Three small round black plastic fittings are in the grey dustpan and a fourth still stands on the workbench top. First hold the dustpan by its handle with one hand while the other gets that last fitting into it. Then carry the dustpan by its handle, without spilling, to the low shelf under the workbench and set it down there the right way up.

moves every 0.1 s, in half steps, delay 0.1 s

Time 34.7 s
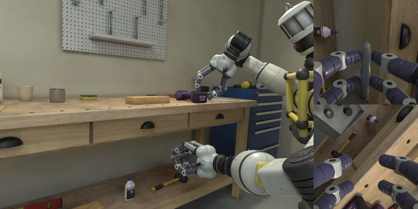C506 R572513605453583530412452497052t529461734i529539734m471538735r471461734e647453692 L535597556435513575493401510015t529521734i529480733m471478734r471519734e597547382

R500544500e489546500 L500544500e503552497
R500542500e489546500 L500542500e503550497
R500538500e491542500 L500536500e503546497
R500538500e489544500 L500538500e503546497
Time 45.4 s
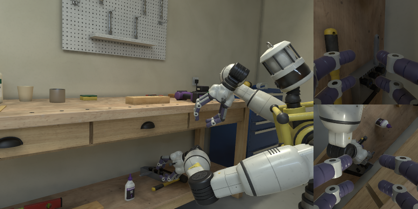C506 R572553605453583530413452497052t529461734i529539734m471538735r471461734e634502694 L518662667438559553463420546040t530532735i529467735m471467735r471533735e559614506

done
